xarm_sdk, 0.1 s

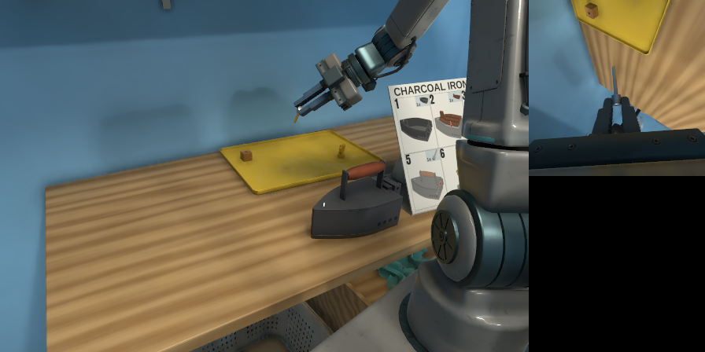R 525 -124 228, 57 55 -61, -77 10 -63, 12. Base. Camera -49 436 467, 70 -55 -46, -62 -79 0
arm.set_servo_cartesian([525.4, -123.6, 227.9, -134.0, 28.9, -71.0])
arm.set_gripper_position(94)
base.move(0.0, 0.0, 0.0)

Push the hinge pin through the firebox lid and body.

arm.set_servo_cartesian([459.5, -135.4, 231.4, -127.4, 19.5, -63.3])
arm.set_gripper_position(3)
